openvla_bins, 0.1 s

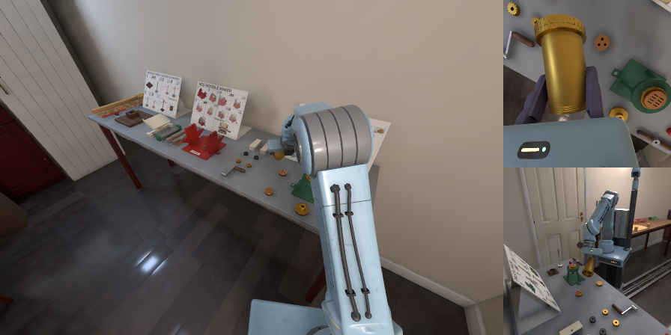R 136 -69 783, -6 30 95, 99 -9 9, 48. Base. Camera 641, 0 -76 -65

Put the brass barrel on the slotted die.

134 126 126 113 119 114 136 128 128 128
